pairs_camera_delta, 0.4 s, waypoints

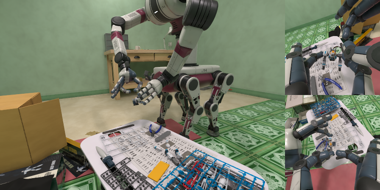R -50 -13 696, 29 83 -48, -94 17 -29, 15, tips 0 -17 129, 23 99 132, 0 16 130, -23 99 132. L -24 24 677, -76 57 -31, -31 11 95, 46, tips 0 33 145, 23 -85 143, 0 -31 147, -23 -81 144. Camera 608, -3 -97 -24

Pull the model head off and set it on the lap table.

R: position x=+15 y=+25 z=-16 rotation rx=+5.2 ry=-5.0 rz=+3.1 grip=-1 thumb thumb_x=+0 thumb_y=+0 thumb_z=+0 index index_x=+0 index_y=+4 index_z=-4 middle middle_x=+0 middle_y=+0 middle_z=+0 ring ring_x=+0 ring_y=+4 ring_z=-4 | L: position x=-1 y=-1 z=+1 rotation rx=+0.0 ry=+0.5 rz=+0.1 grip=-15 thumb thumb_x=+0 thumb_y=-14 thumb_z=-3 index index_x=+0 index_y=+0 index_z=+0 middle middle_x=+0 middle_y=+20 middle_z=-5 ring ring_x=+0 ring_y=+0 ring_z=+0
